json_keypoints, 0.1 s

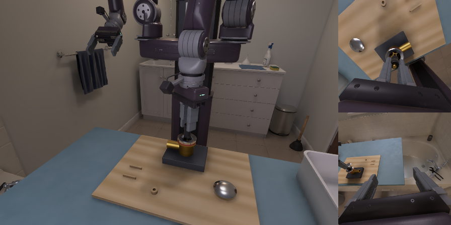R 255 -309 1164, 81 10 -58, 14 -99 2, 94. L 422 88 987, 0 0 -100, -65 -76 0, 20. Base. Camera 882 170 1240, -87 -27 -42, -30 95 1
{"right": {"points": [158.6, -321.7, 1234.2, 247.5, -253.1, 1163.2, 263.4, -365.9, 1165.6]}, "left": {"points": [422.1, 87.9, 1107.2, 409.1, 72.4, 987.2, 435.5, 103.0, 987.2]}, "base": [0.0, 0.0, 0.000]}

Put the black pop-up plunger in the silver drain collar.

{"right": {"points": [158.5, -321.7, 1234.1, 247.5, -253.2, 1163.1, 263.4, -366.0, 1165.6]}, "left": {"points": [421.8, 87.8, 1101.3, 411.1, 74.8, 981.3, 433.2, 100.3, 981.3]}, "base": [0.0, 0.1, 0.000]}
